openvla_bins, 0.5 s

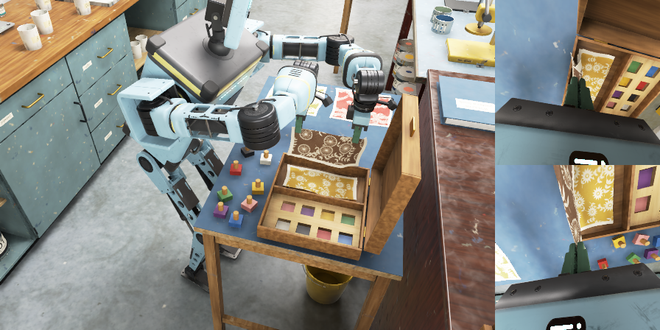R 172 -123 1337, 0 74 68, -27 65 -71, 2. L 353 -87 1296, -1 74 68, -27 65 -71, 2. Base. Camera 996, 0 -74 -67

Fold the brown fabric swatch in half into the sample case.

128 128 128 128 128 128 8 128 128 128 128 128 128 9 128 128 128
